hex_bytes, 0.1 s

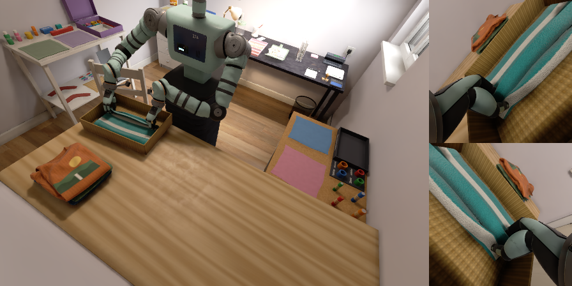R -451 762 841, 4 100 9, -29 10 -95, 3, tips 15 35 103, 14 52 105, 3 50 105. L -223 762 754, 4 99 9, 39 -10 91, 2, tips 13 -35 103, 13 -51 105, 3 -49 105. Base. Camera 794, 9 75 66, 99 -12 0

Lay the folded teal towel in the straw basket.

8027F7808800800800FFF800800800800800800800800800800800800800800800FFF800800800800800800800800800800800800
